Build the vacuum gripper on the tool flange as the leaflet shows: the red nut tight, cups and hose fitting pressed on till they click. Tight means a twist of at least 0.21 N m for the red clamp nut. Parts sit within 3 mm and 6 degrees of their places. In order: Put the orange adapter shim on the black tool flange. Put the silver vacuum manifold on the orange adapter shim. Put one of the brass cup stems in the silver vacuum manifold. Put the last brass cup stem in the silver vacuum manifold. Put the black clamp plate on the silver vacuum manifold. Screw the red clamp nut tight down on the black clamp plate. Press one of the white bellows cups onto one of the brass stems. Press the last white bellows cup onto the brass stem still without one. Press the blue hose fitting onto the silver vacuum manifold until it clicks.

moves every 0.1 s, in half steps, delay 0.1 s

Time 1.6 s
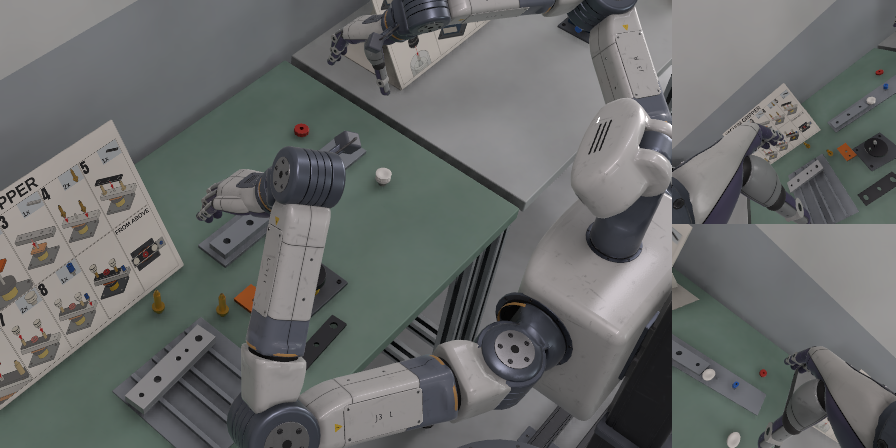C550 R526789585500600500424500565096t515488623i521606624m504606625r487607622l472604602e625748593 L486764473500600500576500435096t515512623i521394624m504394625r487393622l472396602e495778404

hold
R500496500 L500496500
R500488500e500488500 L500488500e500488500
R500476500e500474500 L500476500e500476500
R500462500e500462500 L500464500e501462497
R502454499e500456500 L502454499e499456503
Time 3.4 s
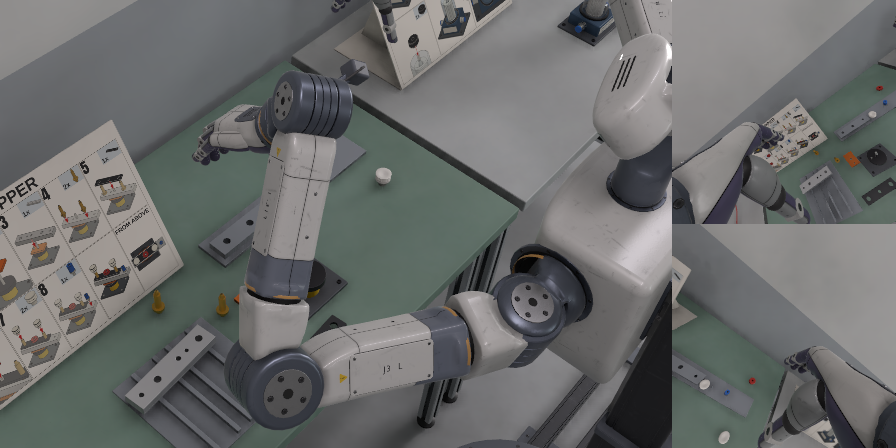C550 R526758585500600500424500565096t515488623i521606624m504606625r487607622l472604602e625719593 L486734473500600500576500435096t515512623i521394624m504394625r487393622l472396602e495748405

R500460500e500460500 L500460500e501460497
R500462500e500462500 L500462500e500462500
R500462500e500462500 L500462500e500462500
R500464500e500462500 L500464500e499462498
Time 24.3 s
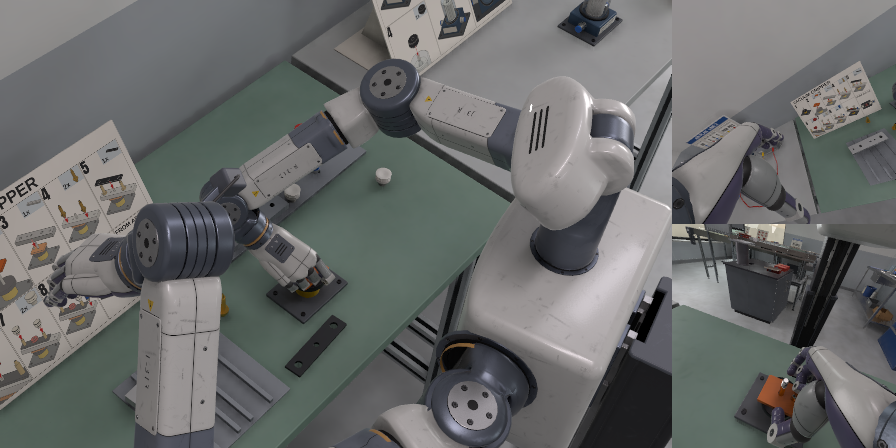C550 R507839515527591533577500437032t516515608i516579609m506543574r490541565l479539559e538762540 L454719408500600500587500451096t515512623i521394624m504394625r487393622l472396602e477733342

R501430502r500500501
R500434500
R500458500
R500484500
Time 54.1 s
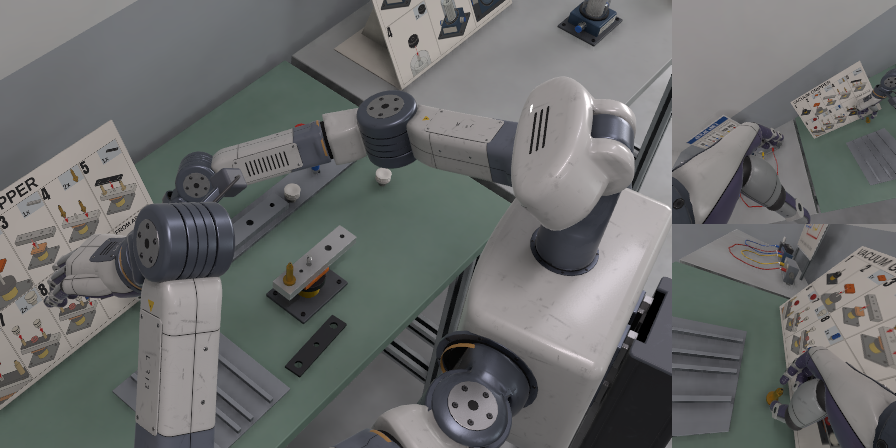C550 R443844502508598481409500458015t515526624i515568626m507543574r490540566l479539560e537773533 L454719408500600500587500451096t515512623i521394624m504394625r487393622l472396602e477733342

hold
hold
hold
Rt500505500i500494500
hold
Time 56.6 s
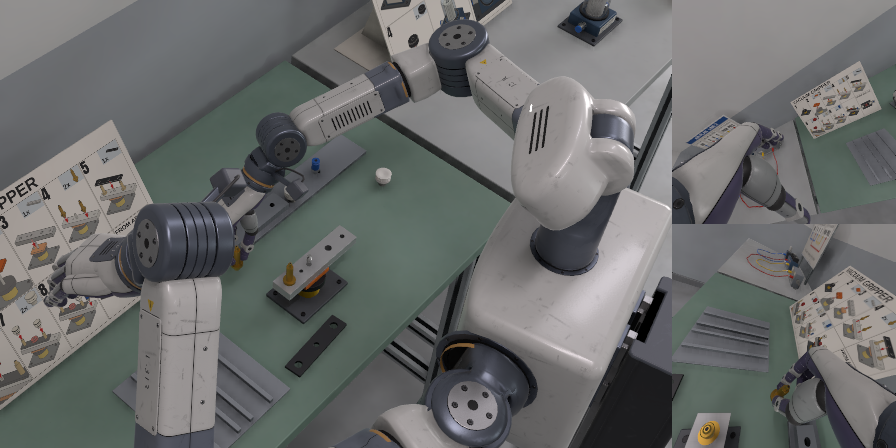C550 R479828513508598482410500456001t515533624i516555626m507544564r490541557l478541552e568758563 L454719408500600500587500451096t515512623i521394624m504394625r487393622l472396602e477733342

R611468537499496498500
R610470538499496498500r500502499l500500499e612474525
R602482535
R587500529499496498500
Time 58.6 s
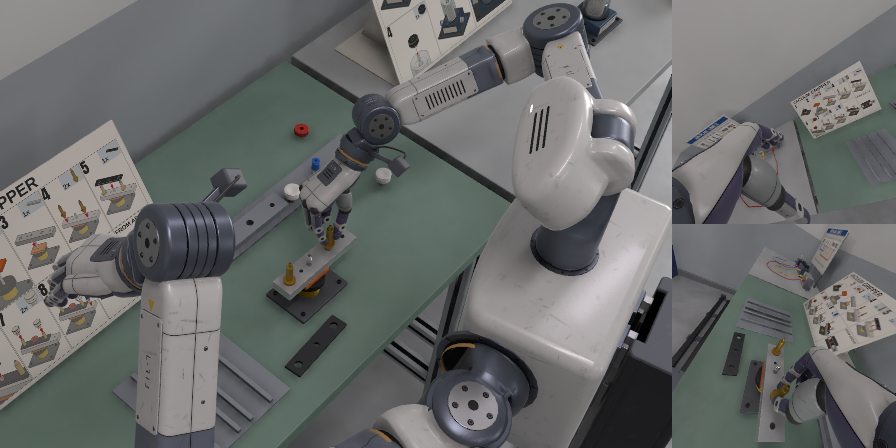C550 R515829524507598482413497451002t515533624i516556626m507544567r490542560l479540554e604755571 L454719408500600500587500451096t515512623i521394624m504394625r487393622l472396602e477733342

hold
hold
R500508500
R500514500
R500512500
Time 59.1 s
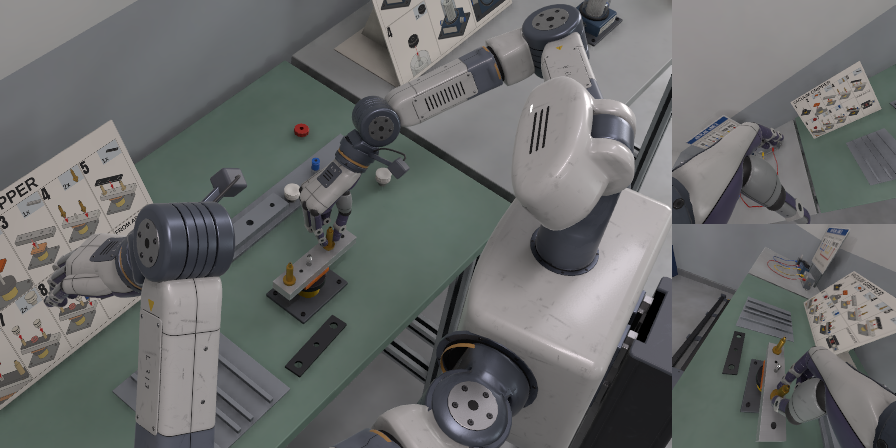C550 R515830525507598482413497451002t515533624i516556626m507544567r490542560l479540554e604756571 L454719408500600500587500451096t515512623i521394624m504394625r487393622l472396602e477733342

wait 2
Rt500504499i500496499l500500501
Rt500501500i500499500l500500501
Rt500499500i500501500l500500499
Rt500497500i500503500l500500499
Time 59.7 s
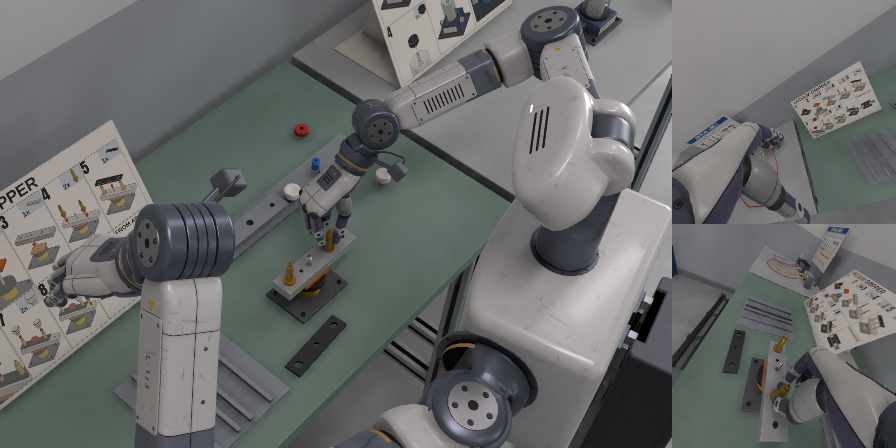C550 R515832524507598482413497451002t515533625i516556626m507544567r490541560l478540554e604756571 L454719408500600500587500451096t515512623i521394624m504394625r487393622l472396602e477733342

Rt500495500i499505500
Rt500492500i499511499m500500502r500500502l501499502
Rt500497500i499508499m500500505r500498503l501499504
Rr500498504
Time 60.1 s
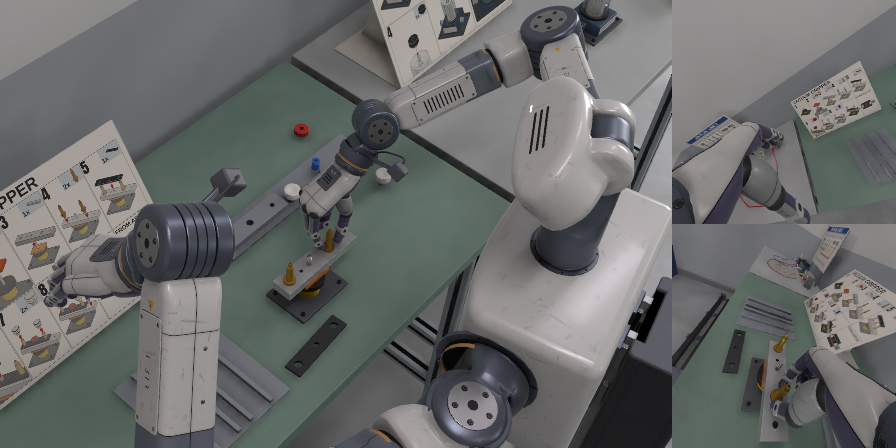C550 R515832525507598482413497451009t515528625i515561626m507544568r490541560l478540554e604756571 L454719408500600500587500451096t515512623i521394624m504394625r487393622l472396602e477733342

Rt500502500i500501500m500499503l500500504
Rm499500502r500500502l500500502
Rm499500502r500500502l500500502
hold
R500496500r500501501
R500476500r500501501
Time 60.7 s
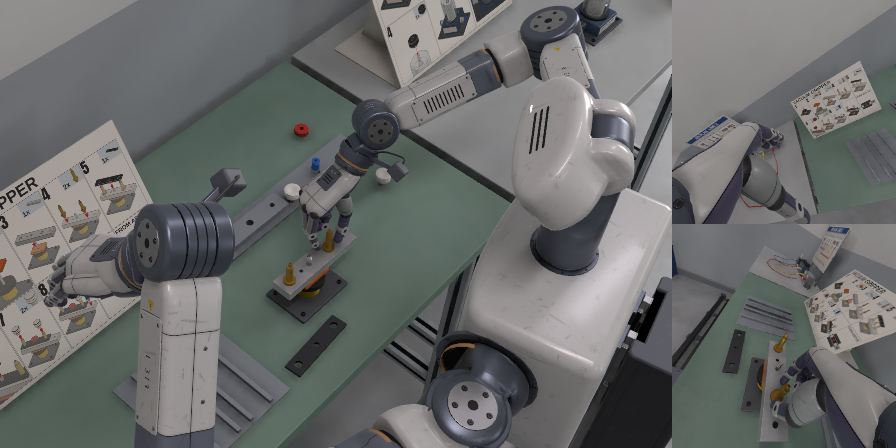C550 R515832525507598482413497451012t515528625i515566625m506543574r490539565l479539559e604756571 L454719408500600500587500451096t515512623i521394624m504394625r487393622l472396602e477733342

R500458500
R500464500
hold
hold
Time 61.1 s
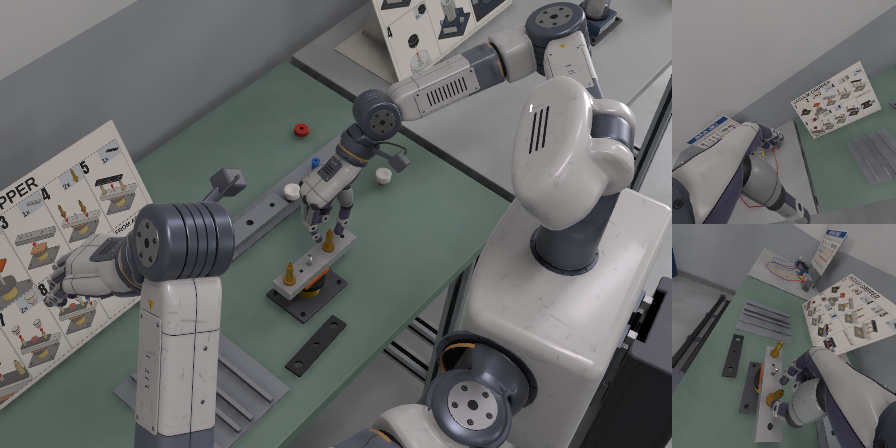C550 R515826525507598482413497451012t515528625i515567625m506543574r490540566l479539560e605754571 L454719408500600500587500451096t515512623i521394624m504394625r487393622l472396602e477733342

hold
hold
hold
Rt500499500i500501500
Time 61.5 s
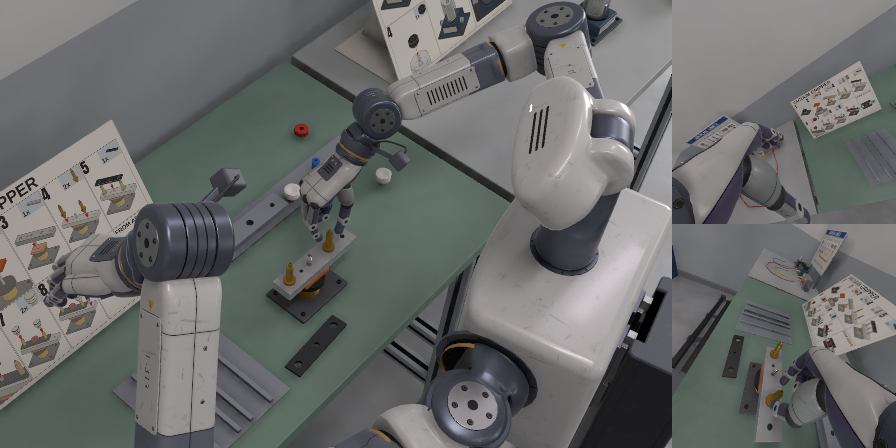C550 R515826525507598482413497451012t515528625i515567625m506543574r490540566l479539560e605754571 L454719408500600500587500451096t515512623i521394624m504394625r487393622l472396602e477733342

Rt499491501i499511502
Rt499477502i499525502
Rt500466500i500534499
Rt501469497i501528496
hold
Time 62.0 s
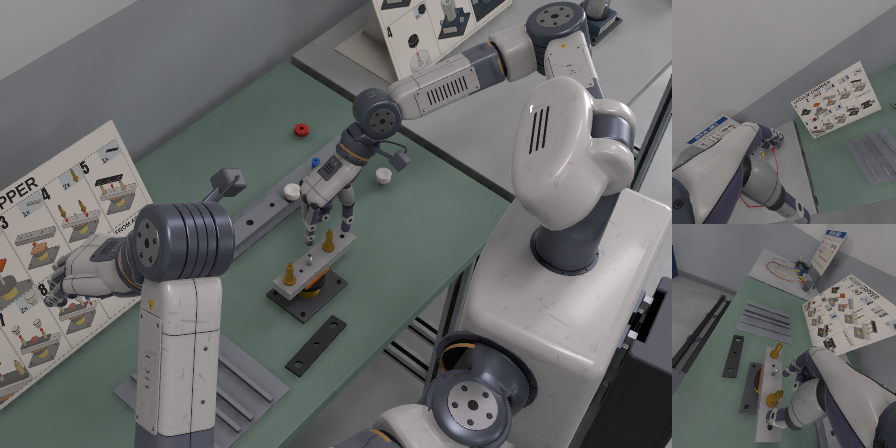C550 R515826524507598482413497451044t514507627i514590628m506543574r490540566l479539560e605754571 L454719408500600500587500451096t515512623i521394624m504394625r487393622l472396602e477733342

hold
Ri500503499
hold
hold
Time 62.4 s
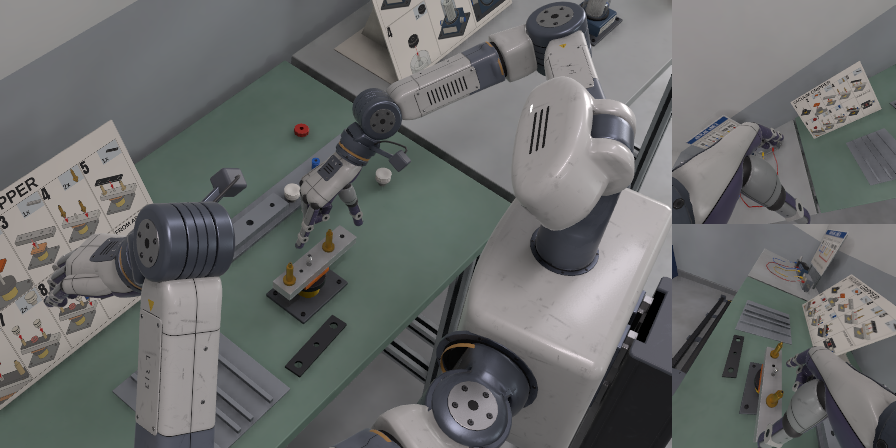C550 R515826524507598482413497451070t515488623i515604624m506543574r490540566l479539560e605754571 L454719408500600500587500451096t515512623i521394624m504394625r487393622l472396602e477733342

hold
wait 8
R499498476501484502500t500515501i500489501e482498500
R495494451503466501500t500517499e460498500
R494492431504448503500t500515497i500487501e438502498
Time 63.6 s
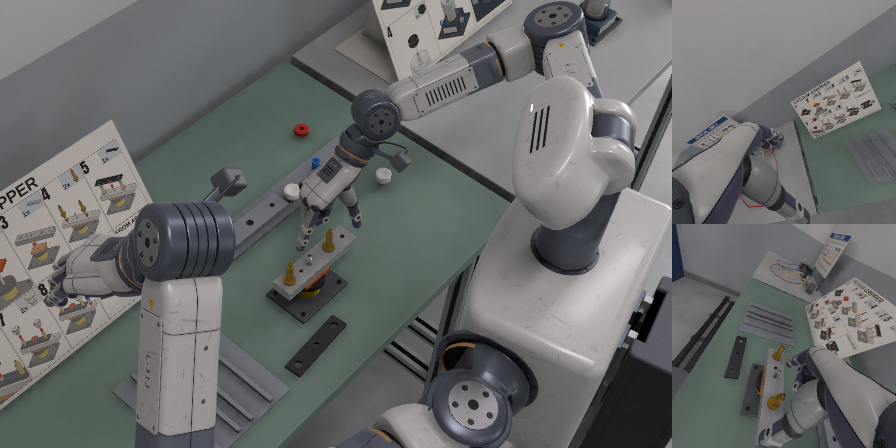C550 R515825522508598483417497445061t516495624i515599625m506543574r490540566l479539560e604754571 L454719408500600500587500451096t515512623i521394624m504394625r487393622l472396602e477733342

R492492428506438504500t500510491i500487490
R493494429505432504500t500511484i500486485
R494494436505430504500t500510486i500489483
R498498440503430505500t499505496i500495496
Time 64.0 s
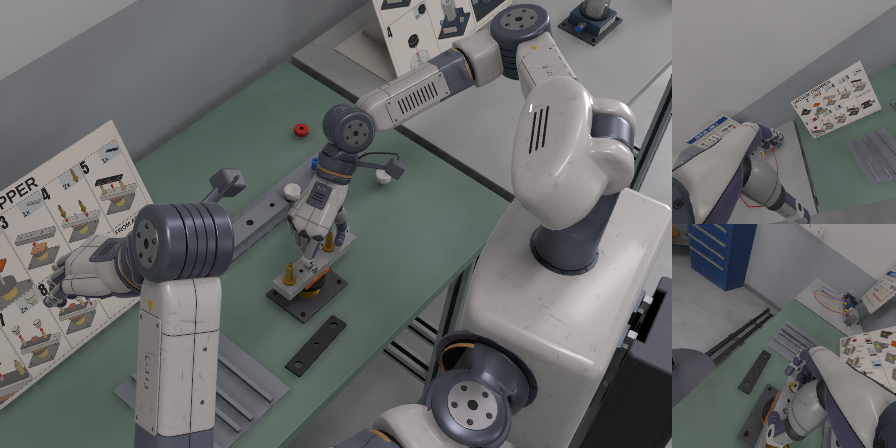C550 R514824508511599491448498415034t516513612i516580614m506543574r490540566l479539560e591755570 L454719408500600500587500451096t515512623i521394624m504394625r487393622l472396602e477733342

R498500443503430505500t500510497i501491499m500500498r500500498l500500498
R498508445501432506500t500502499i500498499m501500500r499500500l500499500e418510472
R496516448501432506500t501510496i502490494m500500498r500500498l500500499
R497528454501432506500t502518493i504482489m500500497r500500497l501500497
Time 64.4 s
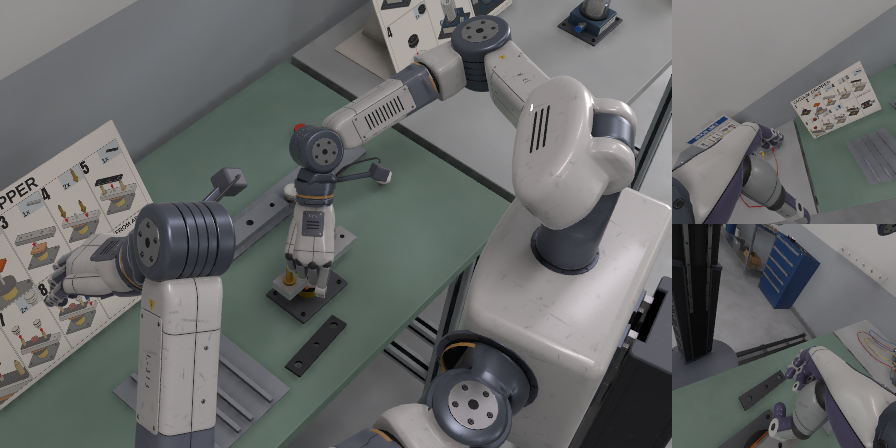C550 R513825496510600498494498400023t516520608i516574609m506543573r490540565l478539559e574759566 L454719408500600500587500451096t515512623i521394624m504394625r487393622l472396602e477733342

R498538461499432507500t500498499i500502499m500500501r500500501l500500501
R500548469499432507500
R501556475499430507500m500500502r500500502l500500502e441528456
R501562484496432506500t500494501m500500501r500500501e445526454
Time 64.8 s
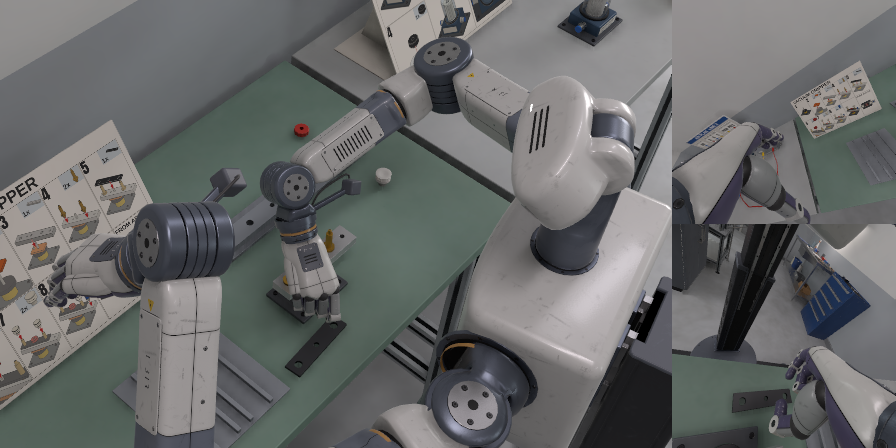C550 R512833489505600501542499409021t516522606i517573607m506543574r490540566l478539559e560764557 L454719408500600500587500451096t515512623i521394624m504394625r487393622l472396602e477733342

R501568488496434506500
R501566493496444505500i500501500
R500556496497456504500
R500536500499476503500
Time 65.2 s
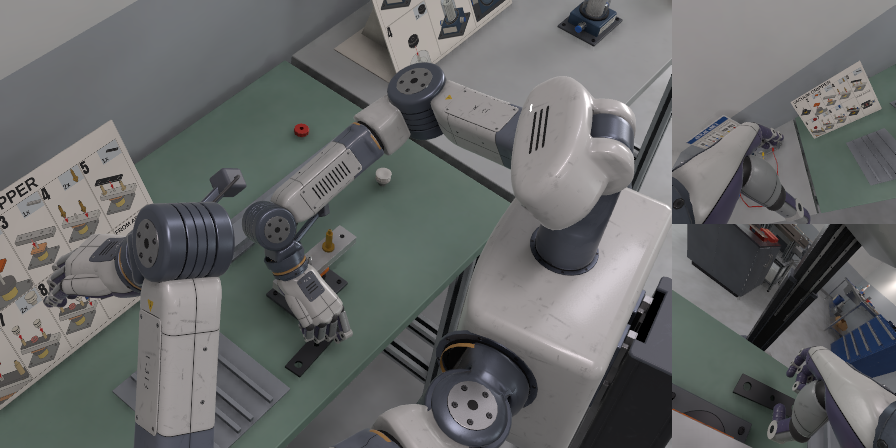C550 R512845487501600500573499432026t516518607i516575607m506543574r490540566l479539559e550770548 L454719408500600500587500451096t515512623i521394624m504394625r487393622l472396602e477733342

hold
hold
R500498500500500500500
hold
R500510500
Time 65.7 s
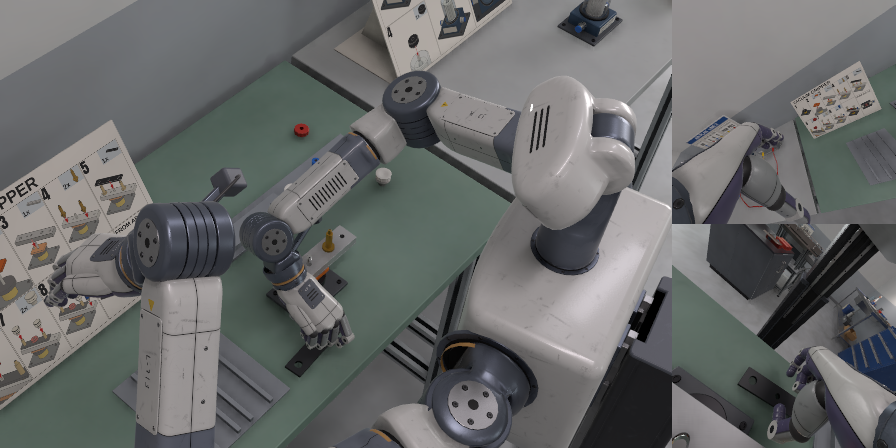C550 R512849487500600500580500440026t516518607i516576607m506543574r490540566l479539559e548773546 L454719408500600500587500451096t515512623i521394624m504394625r487393622l472396602e477733342

R500528500
R502540499
R499540498501500502500
R499528498
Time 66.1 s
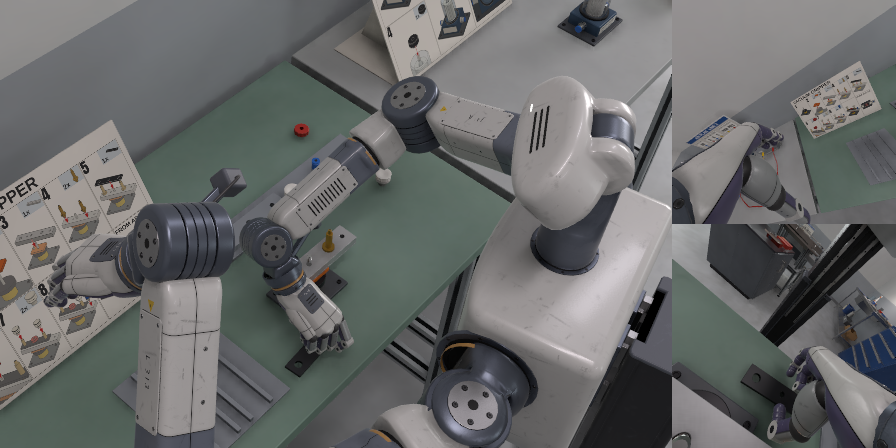C550 R512854487500600499580499440026t516518607i516576607m506543574r490540566l479539559e548775544 L454719408500600500587500451096t515512623i521394624m504394625r487393622l472396602e477733342

R500512500e495500496
hold
hold
hold
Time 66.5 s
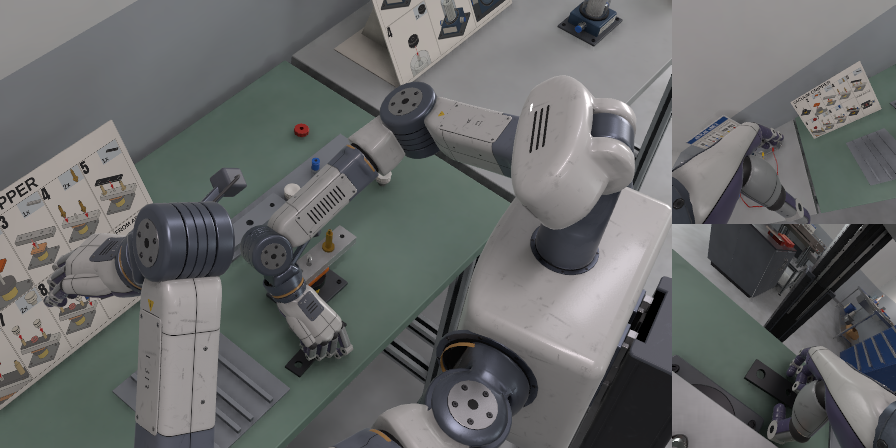C550 R512857487500600500580500441026t516518607i516575607m506543574r490540566l479539559e548776543 L454719408500600500587500451096t515512623i521394624m504394625r487393622l472396602e477733341

Rt500505500i500495501
hold
hold
Rt501502500i501495500
Ri501495500
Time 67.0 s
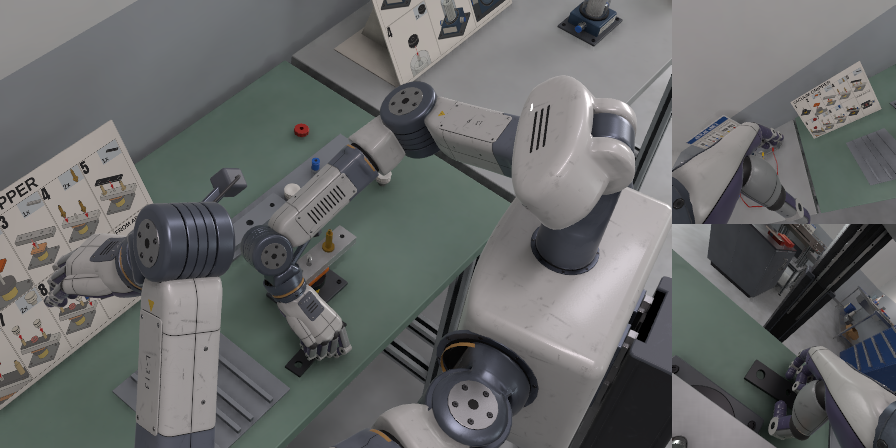C550 R512857487500600500580500441020t516522607i517571608m506543574r490540566l479539559e548776543 L454719408500600500587500451096t515512623i521394624m504394625r487393622l472396602e477733341

Rt500496500i501495500
Rt500499500i500499500
Rt500503499i500498499m500500499r500500499l500500499
Rt500506498i500497498m500500497r500500497l501500497
